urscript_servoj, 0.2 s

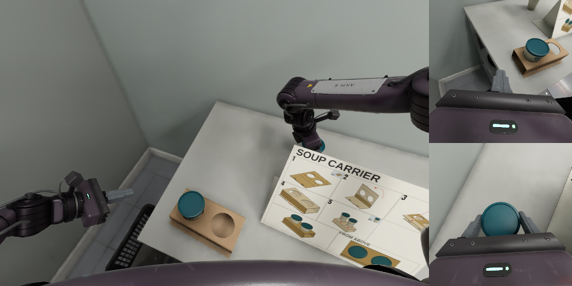R joints 95 31 -130 75 -79 -13 44, 536 -390 925, 3 -58 -82, -100 -5 0, 80. L joints 4 106 -56 130 5 13 -124, 356 239 969, 45 -65 -62, -82 -57 0, 0. Torso joints 806. Base. Camera 129 -2 1509, 59 -3 -80, -4 -100 0
servoj([1.6661, 0.5470, -2.2706, 1.3174, -1.3704, -0.2227, 0.7599]) # right
rq_move(69) # right
servoj([0.0658, 1.8460, -0.9825, 2.2750, 0.0932, 0.2253, -2.1624]) # left
rq_move(255) # left
set_torso([0.806])
set_base([0.000, 0.000, 0.0000])

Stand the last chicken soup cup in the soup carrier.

servoj([1.6833, 0.5574, -2.2658, 1.3370, -1.3862, -0.2221, 0.7621]) # right
rq_move(73) # right
servoj([0.0658, 1.8470, -0.9835, 2.2757, 0.0946, 0.2255, -2.1628]) # left
rq_move(247) # left
set_base([0.000, 0.000, -0.0002])
